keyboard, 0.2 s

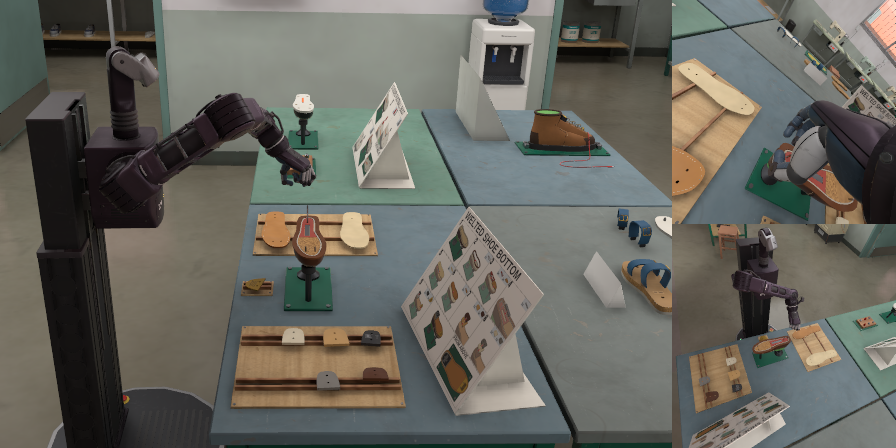R -85 754 1890, -2 100 6, 100 2 -2, 12, tips 14 22 90, 14 57 92, 5 36 62, -8 34 55, -18 33 50. Base. Camera 970, 1 41 91, 100 -2 0

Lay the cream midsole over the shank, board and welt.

> a1 w1 B -7 53 -1.2
